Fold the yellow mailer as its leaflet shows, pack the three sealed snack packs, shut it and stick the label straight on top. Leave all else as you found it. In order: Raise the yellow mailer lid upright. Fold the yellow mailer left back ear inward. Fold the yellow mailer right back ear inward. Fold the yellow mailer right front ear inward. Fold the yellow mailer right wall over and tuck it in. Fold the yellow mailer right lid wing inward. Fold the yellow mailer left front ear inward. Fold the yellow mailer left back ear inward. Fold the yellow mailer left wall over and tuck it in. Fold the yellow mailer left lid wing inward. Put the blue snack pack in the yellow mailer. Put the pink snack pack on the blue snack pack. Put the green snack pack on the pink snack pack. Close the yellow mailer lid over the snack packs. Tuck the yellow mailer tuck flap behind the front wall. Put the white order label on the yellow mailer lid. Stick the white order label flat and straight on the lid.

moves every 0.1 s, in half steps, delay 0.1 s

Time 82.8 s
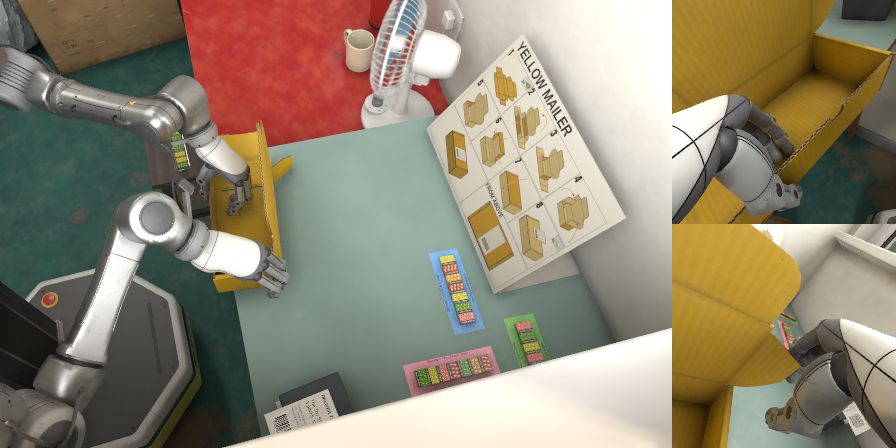C563 R478727340523597495595477478041t514523634i525581635m507579635r489579631e406708274 L453755393477593472405485528035t514478634i525425636m506428633r489433628e356710433

R451510523496486477500i499496500e471502478
R460506534496484472500i499495500
R476500541495484468500i500494500
R497496544496484466500
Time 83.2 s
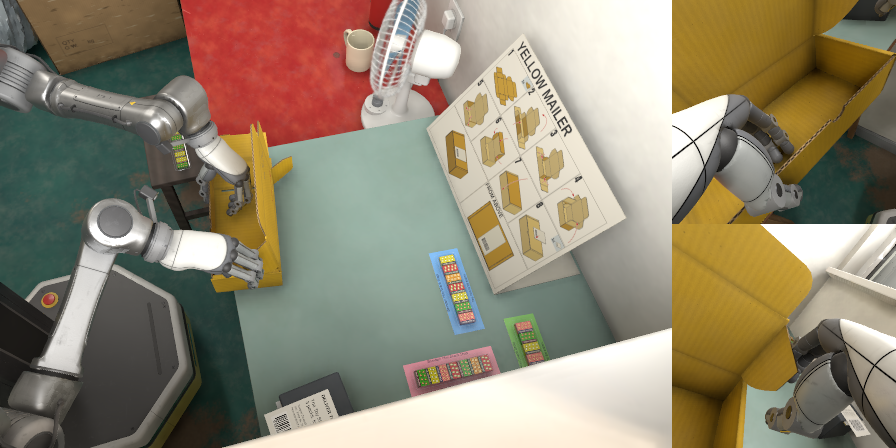C563 R469728345541591495590459488040t514523634i524579636m507579635r489579631e400708268 L453755393477593472405485528035t514478634i525425636m506428633r489433628e356710433

R513492548497482470500
R523492546499478480500e539488496
R528494540501474487500
R531498531501474493500i501501499
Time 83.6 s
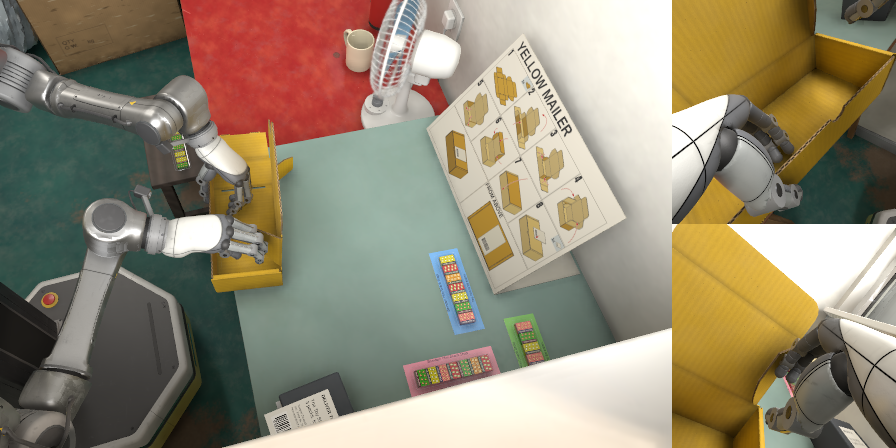C563 R473726355558581501581442501038t514523634i524576636m507579635r489579631e404707269 L453755393477593472405485528035t514478634i525425636m506428633r489433628e356710433

R529502524501480496500
R526502519501488496500i501503500
R517502511i501504501
R490498490500508503500i501504501
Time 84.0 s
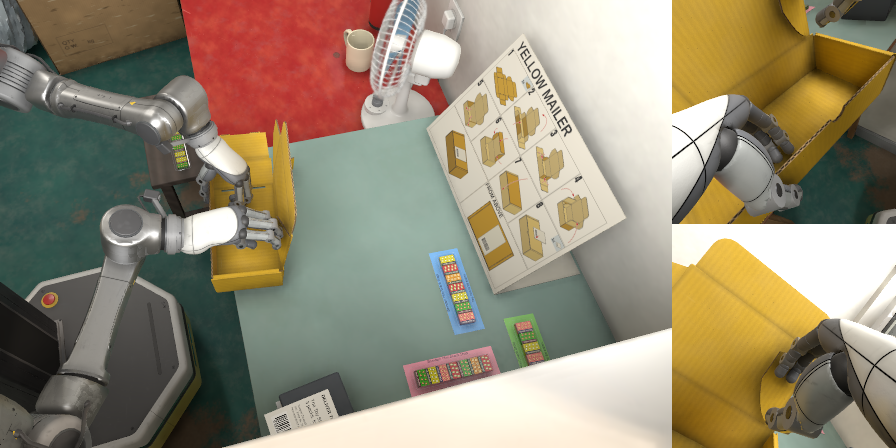C563 R479727360561579508578439511038t514523634i525576635m507579635r489579631e411704267 L453755393477593472405485528035t514478634i525425636m506428633r489433628e356710433

R461496469500520508500i501504501e466514504
R452498455499528513500e454516506
R454504452499530516500i500502500e449518510
R446506464499520513500e451514503
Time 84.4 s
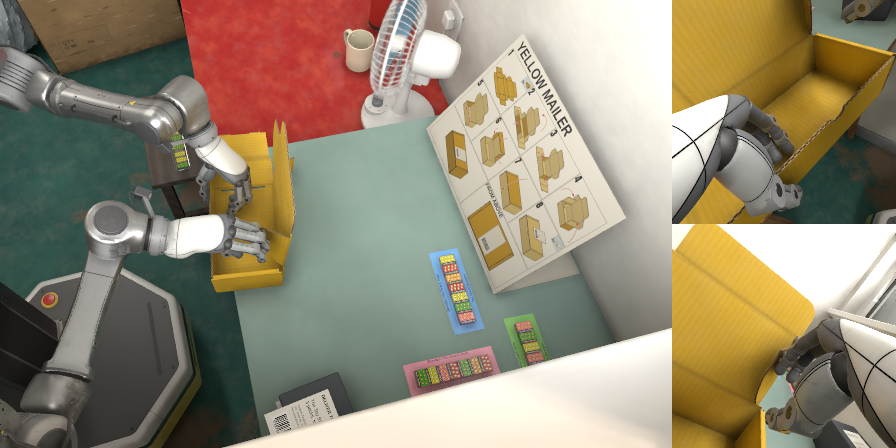C563 R472727353555583500583445499040t514523634i526580636m507579635r489579631e405706268 L453755393477593472405485528035t514478634i525425636m506428633r489433628e356710433

R438504478499510507500i499500500e455510496
R452500491i499499500
R473500497
R490500499i500499500
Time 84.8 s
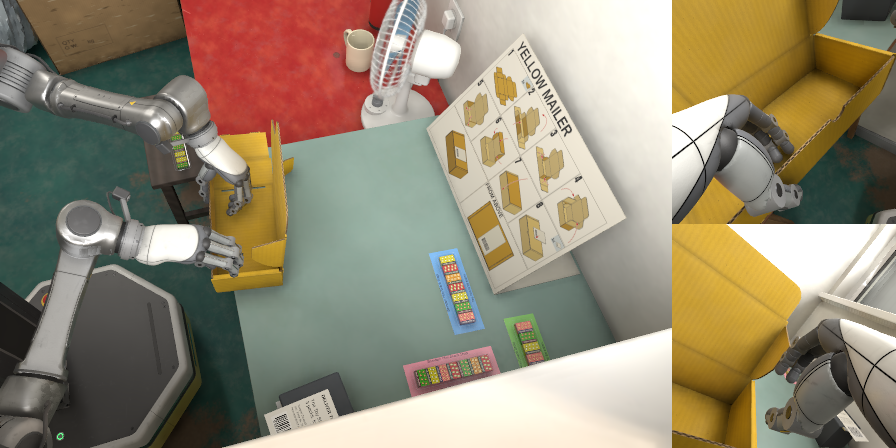C563 R461727348552586496585448493040t514523634i525580636m507579635r489579631e396709267 L453755393477593472405485528035t514478634i525425636m506428633r489433628e356710433

hold
hold
hold
hold
R492492526499486507500
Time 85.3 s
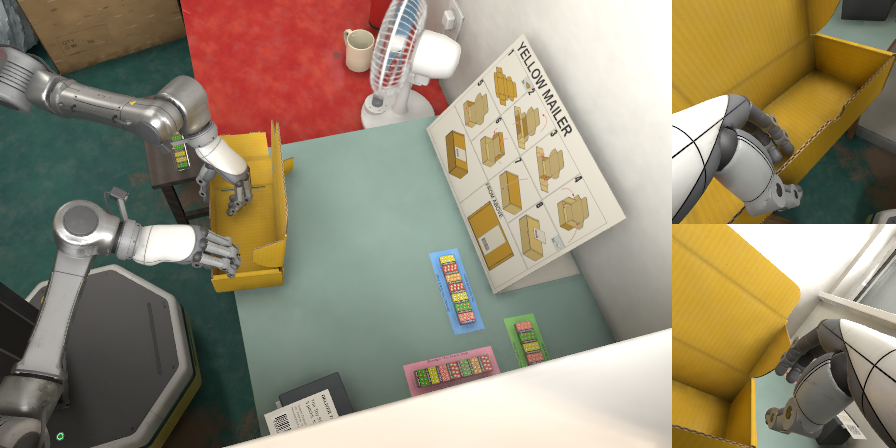C563 R460727348551586496585448493040t514523634i525579636m507579635r489579631e395709267 L453755393477593472405485528035t514478634i525425636m506428633r489433628e356710433

R486488550499472516500
R485488557499466518500e533494506
R489496553499468521500e538492506
R507512539498476528500
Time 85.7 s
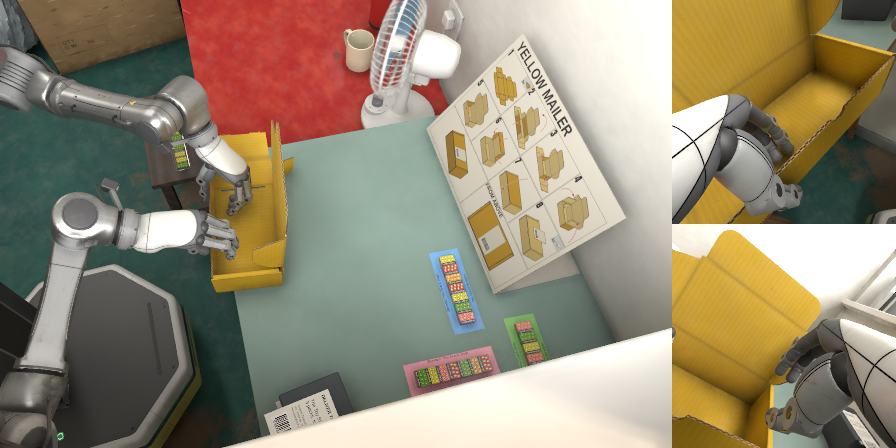C563 R458726357544590503590456508040t514523634i525579636m507579635r489579631e399708268 L453755393477593472405485528035t514478634i525425636m506428633r489433628e356710433

R522530526496484534500
R533546514494492536500
R540558507494496536500
R538576503494496536500e537492516
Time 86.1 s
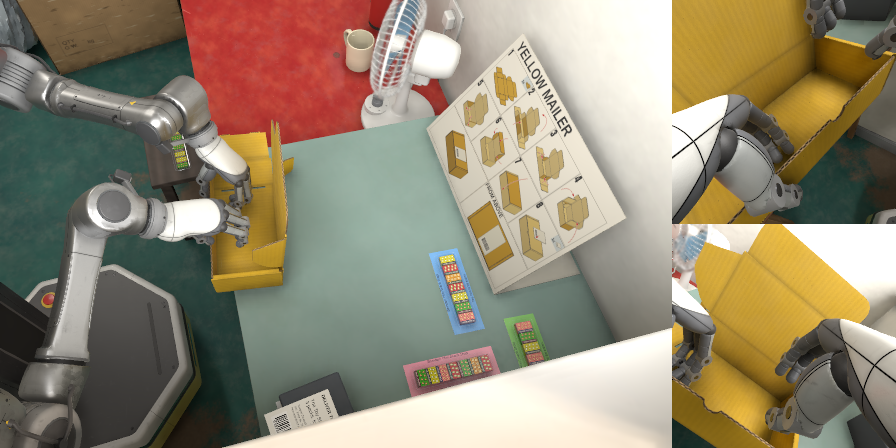C563 R461732363521598504595479521040t514523634i525579636m507579635r489579631e406707272 L453755393477593472405485528035t514478634i525425636m506428633r489433628e356710433

R531586502493498534500e533492514
R520582499494500524500e517496513
R510568498496500513500e503500508
R503546500e497502503
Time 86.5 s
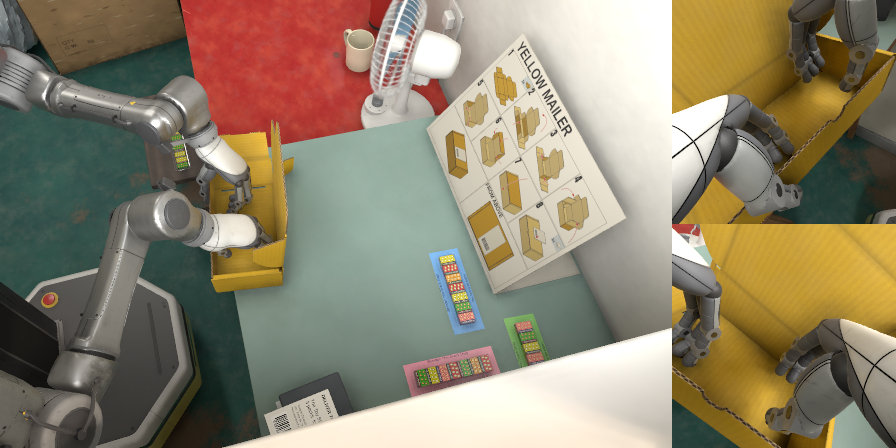C563 R467752363496600499597504523040t514523634i525579636m507579635r489579631e412706276 L453755393477593472405485528035t514478634i525425636m506428633r489433628e356710433

R500528500 L492516500
R499516499 L492514500
R496516499 L492510500
R494516497500496503500 L489510498497496506500
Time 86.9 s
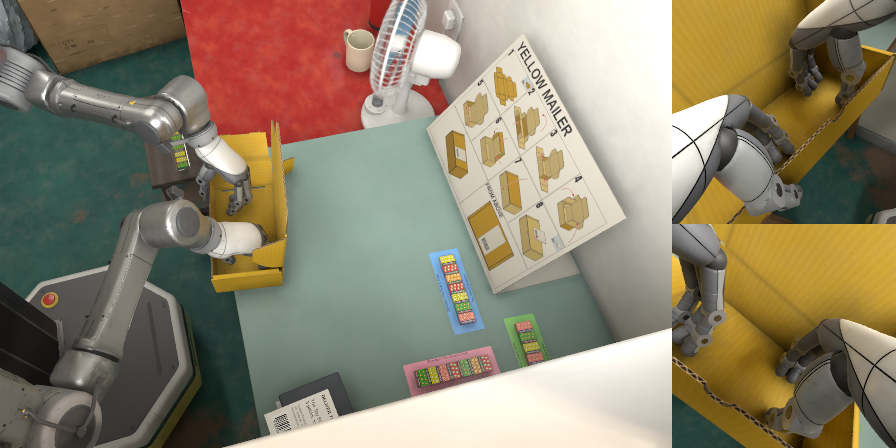C563 R468756363496600499597504523039t514523634i525577635m506578635r489579631e412706276 L453755393477593472405485528035t514477634i525425636m506427634r489433629e356710433

R493516496499490504500m500501501 L484512494497490506500t500501500i500495500m500493501r499491502
R493516496497488503500i501503501 L478512491499488504500r500488502
R491516497497488503500 L475512488499490504500m500495501r500489502
R490516496499490504500m500502501 L477514487497490506500t500501500m500496502r500488502
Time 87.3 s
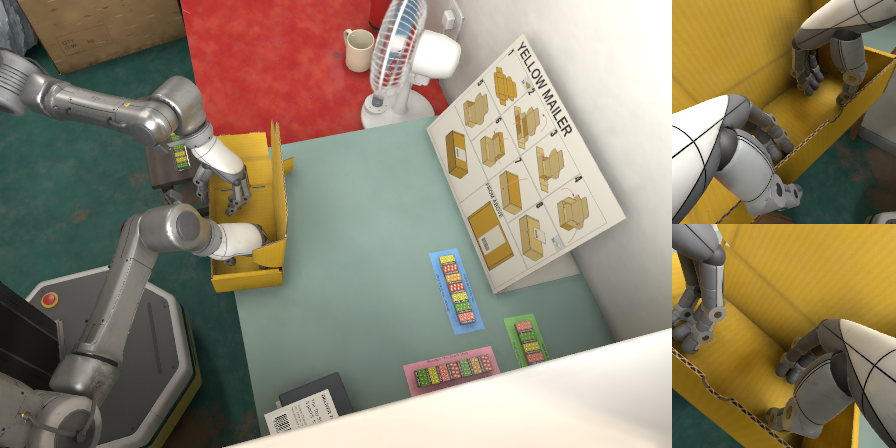C563 R468756363497600499596503528038t514523634i524578635m506577635r489579631e412705274 L451755393478593471404484522039t514478634i525422636m506422634r489427629e353711431

R491516497497492506500m500502501 L484514491r500490503
Rm500502501 Lm501497502r500491503
Ri502501501 Lr500491503
R500500500500500500500i502500501 L500500500500500500500r499491503
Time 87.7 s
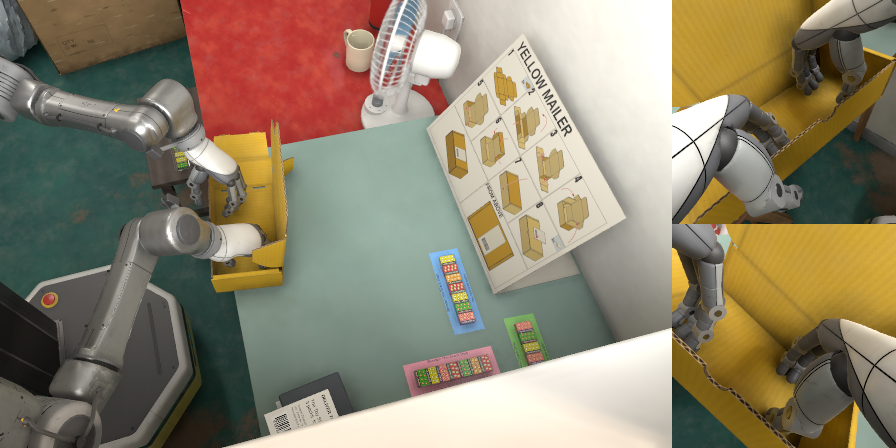C563 R467756363497600499594503533040t514523634i524580635m506578635r489579631e413705273 L449754391480593470403484517042t514478634i525420636m506420635r489422630e350711429

Lr499490503
Ri501500501 Lm500499500r499491503
Lm499501499
Lm499502499
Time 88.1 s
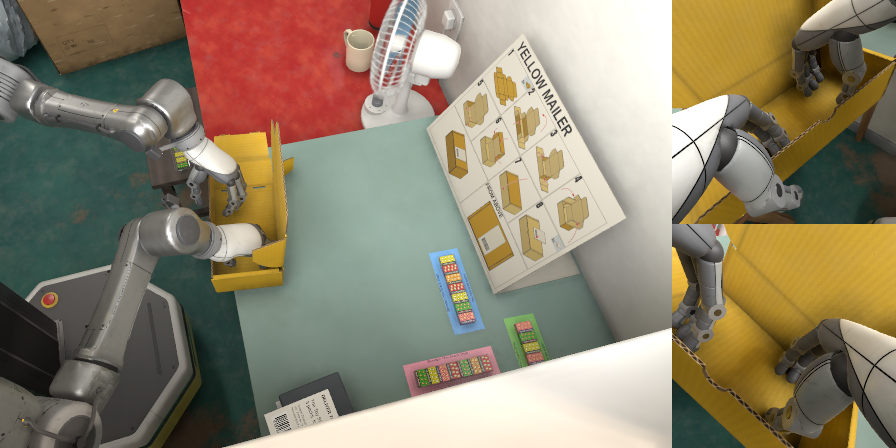C563 R468756363498600500595502533040t514523634i526579636m506579636r489579631e413705272 L449754391481594471403485517043t514478634i525420636m507418636r489419631e350712429

R497504500m501500500 L497508500
R494512500499496504500i500499500m500499500 L493518496496498504500m500501500
R490518499496494507500 L488526492495498506500r499492501
R490520499i500499500
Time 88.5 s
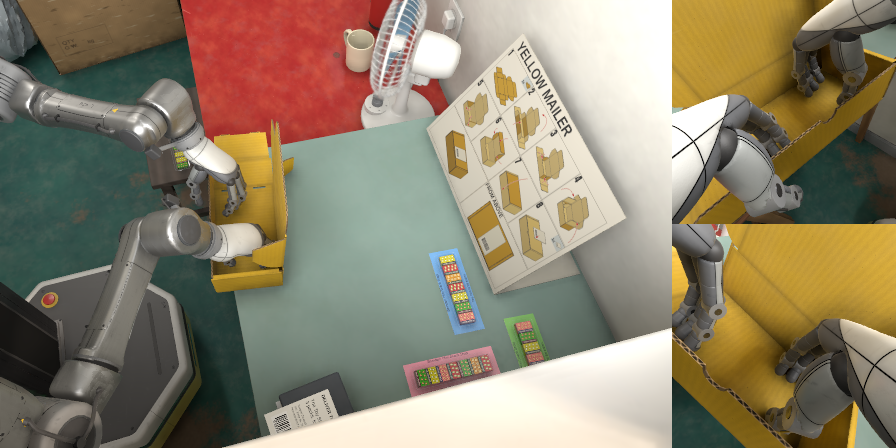C563 R468756363497600499594503534040t514523634i525580636m507579636r489579631e413705272 L449754391481593470402486516042t514479634i525420636m506420635r489419631e349711429

R490520499
Ri500498500
Rm500499500 Lr500493504
Ri501497499m500499499 L490516496
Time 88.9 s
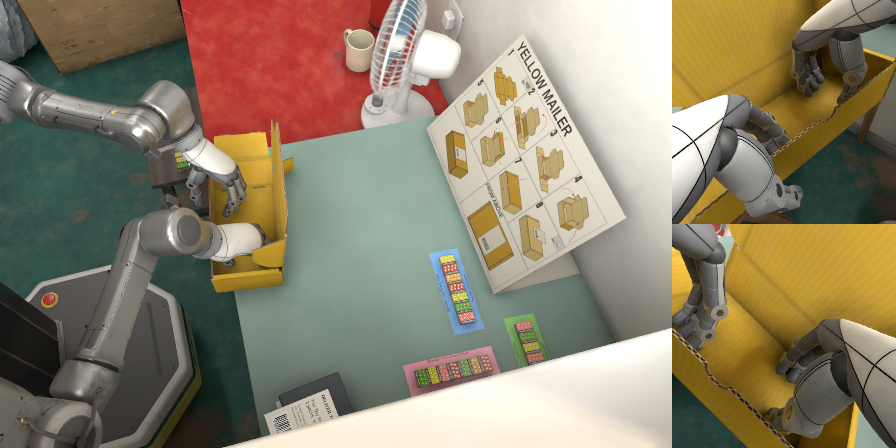C563 R467756363497600499594503535041t514523634i524580636m506579636r489579631e414704272 L449754391482594470402486516042t514479634i525420636m506420635r488419630e349712428

L489500498
R491516497 L487488505
R491508497i501496500m501500500 L487490523503502506500
R490504499i501496501 L485496543511502500500r499500500
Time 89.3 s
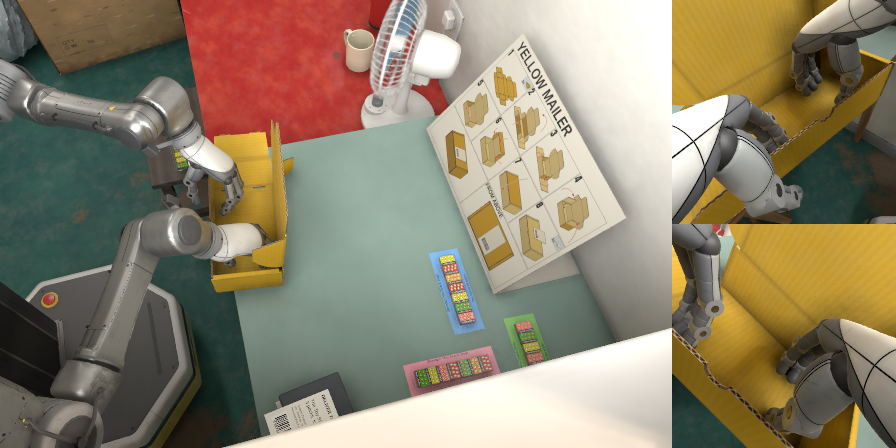C563 R467756363496600499594504535040t514523634i525580635m506578635r489579631e414705272 L448753392480593470403484516042t514479634i525420636m506420635r488412634e348712429

R490504499m500500501 L482498549514502497500r500506498
R493504499i500495501 L480500542514502497500r500507498
Ri500496500 L480498522
L477500504
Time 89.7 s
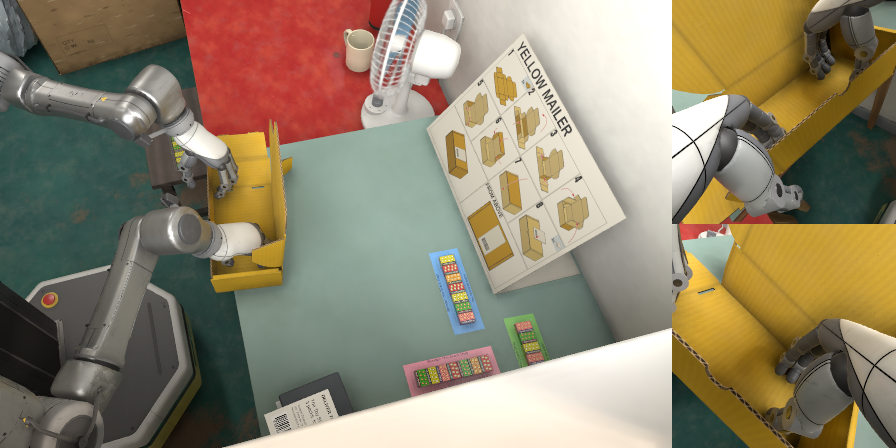C563 R467756363495600498594505535039t514523634i525579636m506578635r489579631e414705272 L443752402482596480402485516042t514479634i525420636m506420635r488419632e343710435

L476500497
L474500495
Rm500501500 L476500497
L480500501
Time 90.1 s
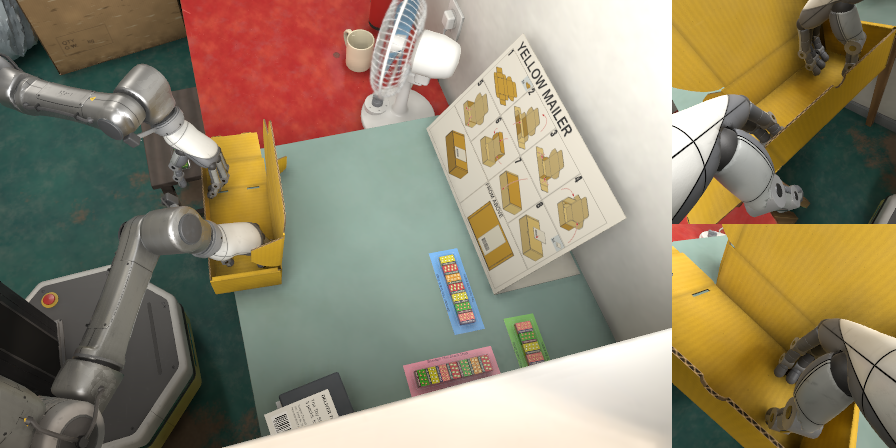C563 R467756363495600498593505535037t514523634i525575635m506577635r489579631e414705272 L439752401482596480402485516044t514479634i525417636m506420635r488419632e340710434

R497504497i499502500m500502500 L499500510i499504499
L516500515
Ri499504501m500502501 L515500511
Ri500504501m500502501 Li500499500
